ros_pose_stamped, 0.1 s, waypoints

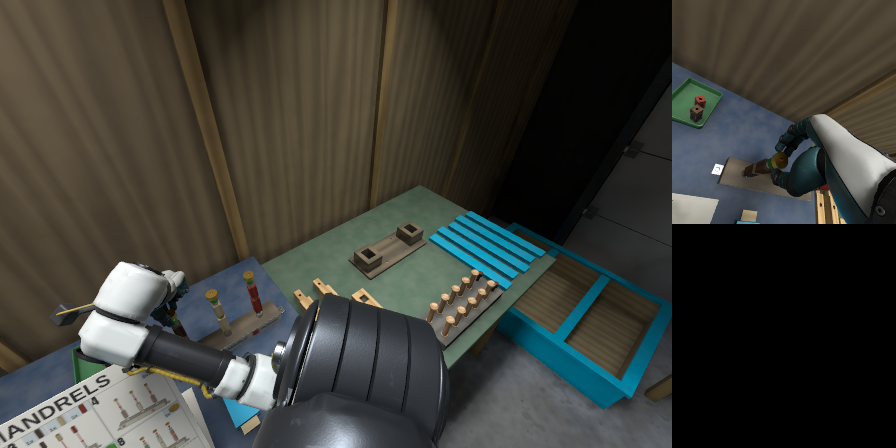R 426 -376 1006, 0 0 -100, 59 -81 0, 23, tips 14 26 124, 24 65 126, 6 64 125, -10 43 56, -22 42 51. Base. Head -79 40. Camera 8 -87 1559, 15 -75 -64, -98 -20 0
pose: {position: {x: 0.4261, y: -0.3761, z: 1.0061}, orientation: {x: 0.951, y: 0.310, z: -0.001, w: 0.000}}
gripper: {position: 0.0235}
thumb: {thumb_x: 0.0139, thumb_y: 0.0262, thumb_z: 0.1242}
index: {index_x: 0.0238, index_y: 0.0648, index_z: 0.1256}
middle: {middle_x: 0.0064, middle_y: 0.0644, middle_z: 0.1254}
ring: {ring_x: -0.0101, ring_y: 0.0431, ring_z: 0.0559}
little: {little_x: -0.0218, little_y: 0.0417, little_z: 0.0513}
base: {forward: 0.0000, left: 0.0000, turn_left: 0.000}
head: {pan: -1.370, tilt: 0.694}

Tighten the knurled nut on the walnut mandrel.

pose: {position: {x: 0.4262, y: -0.3762, z: 1.0067}, orientation: {x: 0.814, y: 0.580, z: -0.001, w: 0.001}}
gripper: {position: 0.0273}
thumb: {thumb_x: 0.0139, thumb_y: 0.0252, thumb_z: 0.1242}
index: {index_x: 0.0239, index_y: 0.0685, index_z: 0.1256}
middle: {middle_x: 0.0064, middle_y: 0.0688, middle_z: 0.1253}
ring: {ring_x: -0.0101, ring_y: 0.0411, ring_z: 0.0589}
little: {little_x: -0.0208, little_y: 0.0397, little_z: 0.0533}
base: {forward: -0.0001, left: -0.0001, turn_left: -0.001}
head: {pan: -1.368, tilt: 0.694}
